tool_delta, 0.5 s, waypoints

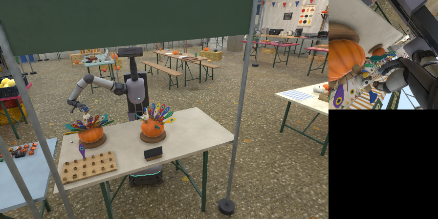R -741 709 1516, 45 7 -89, 86 26 45, 26, tips 13 20 104, 20 58 106, 5 58 105, -8 34 55. Base. Camera 936, -2 43 90, 100 5 0

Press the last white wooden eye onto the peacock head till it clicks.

R492498498500500500500t500500500i500500500m500499500r500500499 B500500500
